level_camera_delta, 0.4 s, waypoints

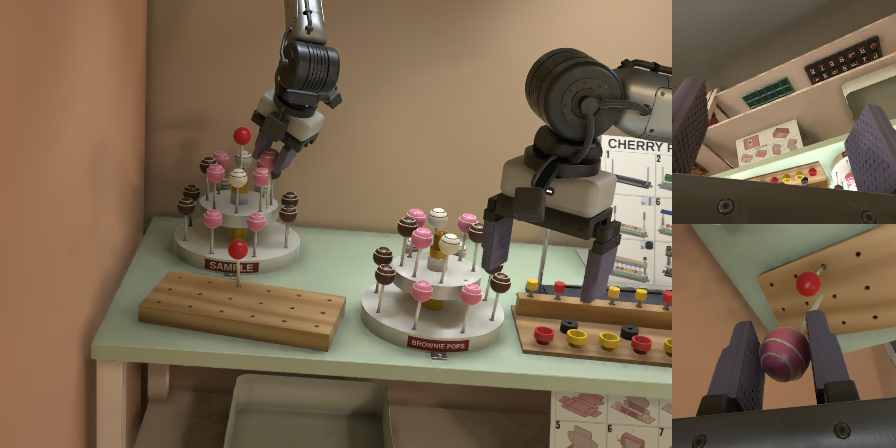R -65 461 1558, -28 91 30, 83 39 -40, 31. L 230 358 899, 0 100 0, -80 0 60, 94. Base. Camera 724, 3 34 94, 100 -8 0

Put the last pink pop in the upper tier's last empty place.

R652482476499508501499 L500500500
